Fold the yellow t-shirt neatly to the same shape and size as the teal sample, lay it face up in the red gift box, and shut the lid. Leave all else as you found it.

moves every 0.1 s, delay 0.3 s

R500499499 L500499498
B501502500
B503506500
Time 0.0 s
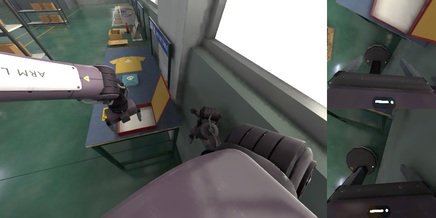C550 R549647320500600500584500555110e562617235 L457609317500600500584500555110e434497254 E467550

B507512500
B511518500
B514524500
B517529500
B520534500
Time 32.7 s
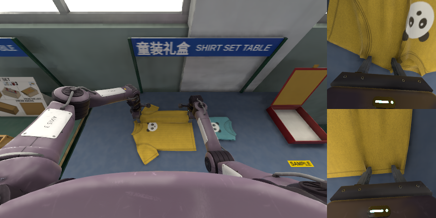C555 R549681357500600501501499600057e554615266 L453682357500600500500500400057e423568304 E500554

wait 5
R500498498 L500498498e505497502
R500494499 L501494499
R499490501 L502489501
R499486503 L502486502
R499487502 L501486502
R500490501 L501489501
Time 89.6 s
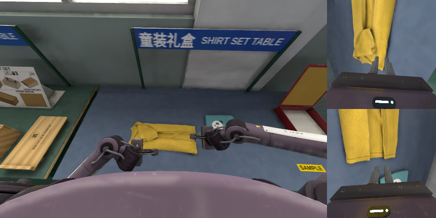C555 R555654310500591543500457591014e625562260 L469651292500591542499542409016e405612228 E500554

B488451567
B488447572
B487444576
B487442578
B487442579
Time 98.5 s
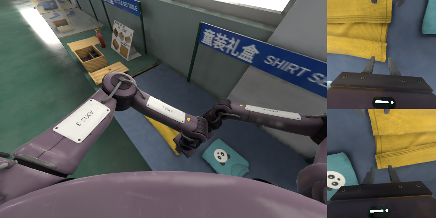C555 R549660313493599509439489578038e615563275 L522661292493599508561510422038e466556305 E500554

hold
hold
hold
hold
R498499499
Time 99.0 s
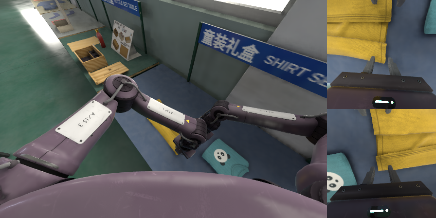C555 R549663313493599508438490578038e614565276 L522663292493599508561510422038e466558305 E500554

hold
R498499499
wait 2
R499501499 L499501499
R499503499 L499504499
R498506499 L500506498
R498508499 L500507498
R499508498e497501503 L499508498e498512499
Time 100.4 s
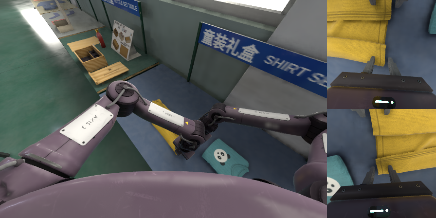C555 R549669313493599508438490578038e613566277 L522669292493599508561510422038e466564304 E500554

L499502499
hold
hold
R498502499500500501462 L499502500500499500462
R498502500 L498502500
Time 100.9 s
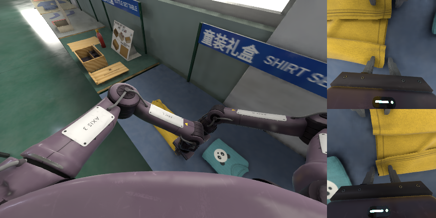C555 R549670314494599508438490578038e612567278 L523670292493599508561510422038e466565304 E500554

R497502501501500501500 L497502502501500501500
R496502503502500501500 L496502503502500502500
R495502504502500502500 L497501502
R495502503502500502500 L497502502501500501500
R497502501502500502500 L496503502502500501500
R497502501 L496502503502500501500
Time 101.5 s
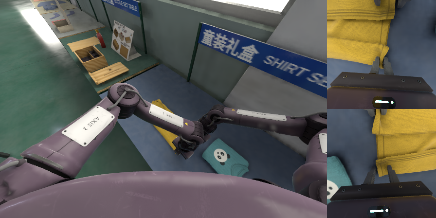C555 R548670315493599509438489578026e612567278 L522670293492599509562512422007e466564304 E500554

R496502503501500501500 L495502504501500501500
R495502504501500501500 L494502505501500502500
R496501504501500501500 L494502505
R496501503501500501500 L496502504502500501500
R497501502501500501500
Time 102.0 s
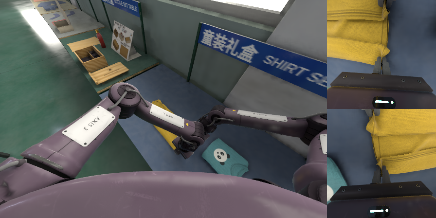C555 R547670316490599512439484577004e612568278 L521670294490599511561515422003e466564304 E500554

hold
hold
hold
hold
hold
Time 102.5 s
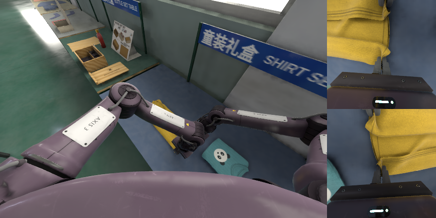C555 R546670317489599513439483577004e613568277 L520670295489599513561517423003e467564304 E500554

hold
R498498501 L498498502
R498494501 L498494502500500499500
R498489501499500500500 L498489501
R499483500498499499500 L498483500500499498500
R499478500 L497478500500499497500
R497475502498499499500 L497475501499500497500
R496475502498500498500 L496475503499500497500e487482506
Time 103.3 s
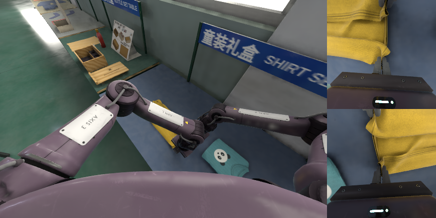C555 R546666317489599512439484577004e613567276 L520666295490599513561516423003e466562304 E500554

R495475504498500498500 L495476504500500497500e487484505
R495477505497499498500 L495477504499500497500e483487505
R495477505497499498500 L495478505499499497500e484487504
R494477506498499498500 L494478506499499497500e485480504
R492478507498499499500e490486514 L493478507498499497500e486476503
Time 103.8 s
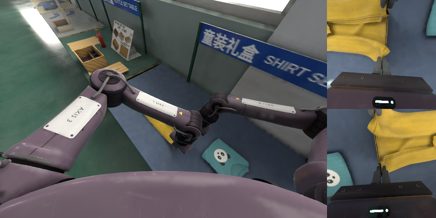C555 R544653319491599508438488577004e612562279 L518653297496599512563512423003e458555307 E500554

R491479508497500499500e487480517 L491479508498500497500e482480502
R490479510497499498500e485478518 L490479510498500497500
R489481512497499498500e483479518 L488481512498499497500
R488481513497499498500e481480518 L488481513498499497500
R489483511498500498500e482481515 L489484511499500498500e487495498
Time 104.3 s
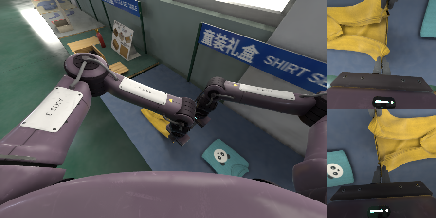C555 R541642323494600503436494577004e607555286 L515642302502600509564506423003e449544309 E500554

R491486509498500498500e483482512 L491487509499500498500e484493499
R494490506e487486509 L493491506
R495494504e490489506 L495494504
R498497502e495495503 L497497502
R499498500 L499498500
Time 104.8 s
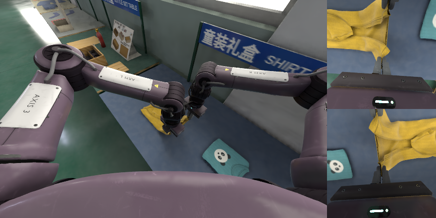C555 R536633330497600498436499576004e599544294 L510633308506600506565501424003e438539309 E500554

L500499499500500499500
hold
hold
hold
hold
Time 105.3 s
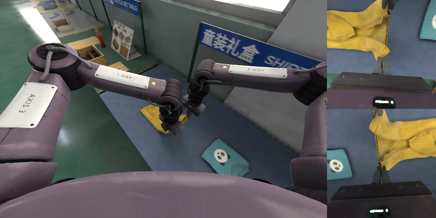C555 R535632331497600498436500576004e597541295 L509632309507600506565500424003e435538308 E500554

B501501500
B507506500
B515513500
B524519500
B532525501
B538531501
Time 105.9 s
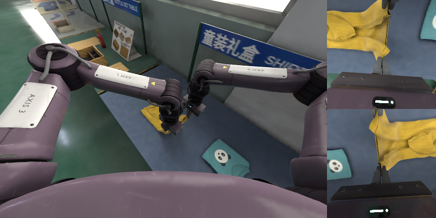C555 R534632331497600499436499576004e595542297 L508632310506600506565501424003e434538310 E500554

B541535501
B543536501
B544535501
B542534500
B538531500
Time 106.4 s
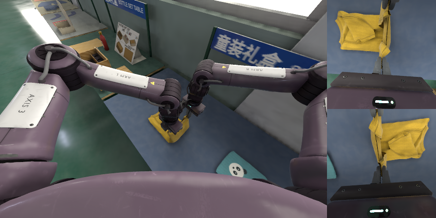C555 R535632331497600498435500576004e598541293 L509632309507600505565500424003e437538306 E500554

B533527500
B526522501
B519516501
B510508500
hold
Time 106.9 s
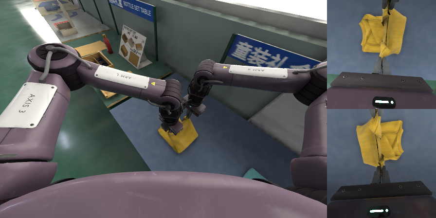C555 R535632330497600498436500576004e598541294 L509632308507600505565500424003e436538307 E500554

hold
hold
hold
hold
hold
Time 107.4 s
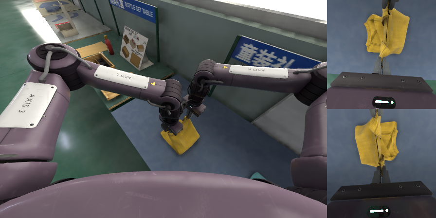C555 R535632331497600498436499576004e597541296 L509632309507600506565500424003e435538309 E500554

hold
hold
hold
hold
hold
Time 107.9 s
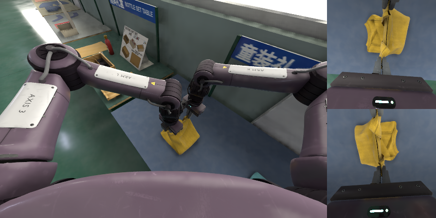C555 R535632330497600498435500576004e597541295 L509632309507600506565500424003e435538308 E500554

hold
R498502500 L498502501
R497504501499500499500e490497506 L497505502499500499500
R495508503498500498500e482492510 L495508503498500498500
R494511505497500497500e478492512 L494511504497500497500
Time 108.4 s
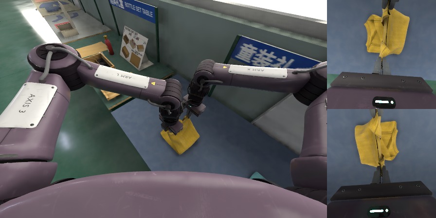C555 R535632331497600498436500576004e597541295 L509632309507600506565500424003e435538308 E500554

R493514506497500497500e475498513 L493514506497500496500
R493515507497500497500e476502512 L493516507497500496500
R494517506496500496500 L494518506497500496500
R495517506496500496500 L495517505497500496500
R495517505496500497500 L495517505497500496500
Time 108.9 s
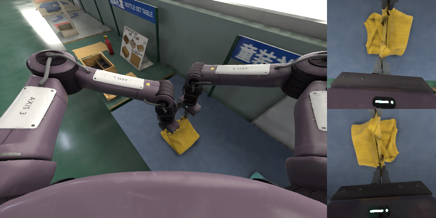C555 R532639334502600492436507576004e586539301 L506639313512599500565493424003e430543308 E500554

R496518504496500497500 L495518505496500496500
R496517504496500496500 L496518504496500496500
R496518504496499496500 L496518504496500496500
R496518504496499496500 L496518504496500496500e498510499
R497518503496500496500 L497518503496500496500
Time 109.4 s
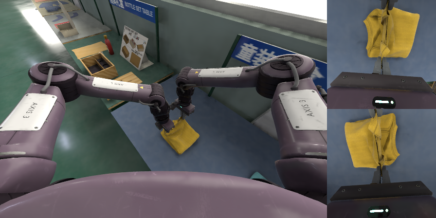C555 R530649338508598484437518575004e573545306 L504649316519598493564483425003e424550307 E500554

R498517502497500497500 L498516502496500496500
R499515501497500497500 L498514501496500497500
R499510501498500498500 L499510501498500498500
R499506500499500498500 L500507500499500498500
R500502499 L500503499499500499500
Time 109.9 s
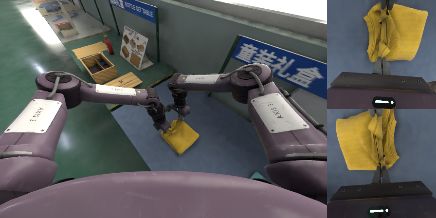C555 R528659340515596477438527573004e560553308 L503659318526596486562473427003e423557306 E500554

hold
hold
hold
hold
hold
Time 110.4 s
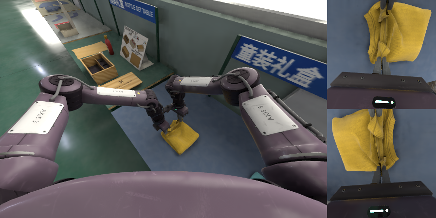C555 R528661340516596476438529573004e557555308 L502661318527595485562471427003e423558306 E500554

R502499498 L501499499
R502500498499500500500
R502500498
L500499499
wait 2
R501500497501500500500 L500501498500500501500
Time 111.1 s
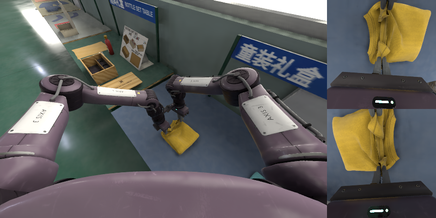C555 R529661340516596475438529573004e557555308 L503661318527595485562471427003e423558306 E500554

R501502497502500500500 L501502497500500502500
R502503497502500500500 L501503496500501503500
R502504496503500501500 L501504496500501504500
R503505496503500501500 L501505496501501504500
R503505496503499501500 L501505495501501504500
R502504496 L501504496500500503500
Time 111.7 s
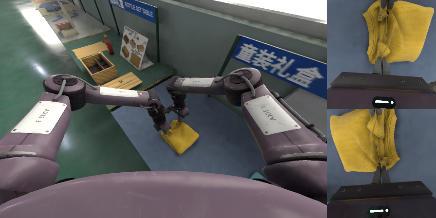C555 R529663339516596478438527574004e559555308 L503662317523596484562473426003e425558306 E500554

R501502497502500500500 L500503497500500502500
R500501498
hold
R501500498
hold
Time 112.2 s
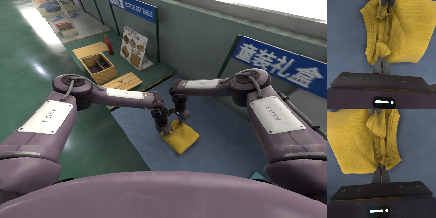C555 R530665338515597483437523575004e564555308 L503665316518597485563477426003e430559307 E500554

R501500498500500500540 L500500499500500501540
R500500499500500500540 L499500499500500501540
R499500501501500501540 L498500500500500500540
R497501502501500501540 L497501503501500500540
R496501503501500501540 L495501504501500501540
R495501504501500501529 L495501505502500502540
R494500505502500501500 L495501506502500501528
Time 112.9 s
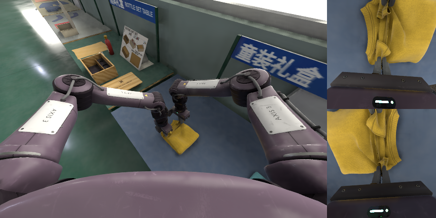C555 R530665339514598483437522575010e564555308 L503665316517597485563478426003e430559307 E500554

R494500505502500501500 L495500505501500501500
R495500504502500501500 L495500504501500501500
R497500503 L497500503
L498500501501500501500
R499499500
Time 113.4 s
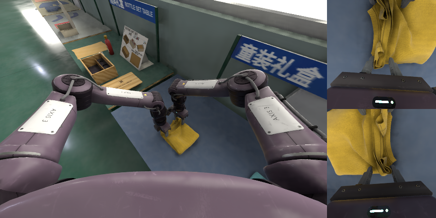C555 R527666342512598486437519575053e562556308 L500666320515598488564481425048e430559307 E500554

L500499499
hold
hold
hold
hold
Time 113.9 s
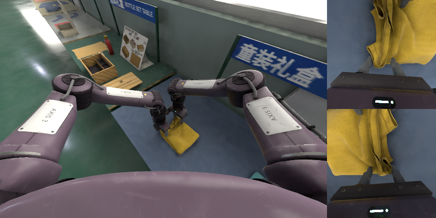C555 R526666343512598487437518575053e561556308 L499666321514598489564483425054e430558307 E500554

hold
R499499498501500502500 L500499500501500500500
R498498497502500503500 L501498501503500501500
R498497497503500503500 L502497501504500502500
R496496497503500504500 L502497501504500502500
R497496497503500504500 L501498501504500502500e508495502
R497497498 L501498501503500502500
R498498498501500501500
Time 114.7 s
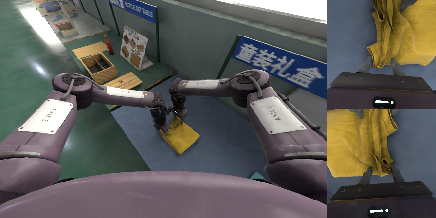C555 R525666342508599490436513576053e566555307 L500665322512599493564487424054e431558307 E500554

hold
hold
hold
hold
R500499498500500500490 L500499498500500500490
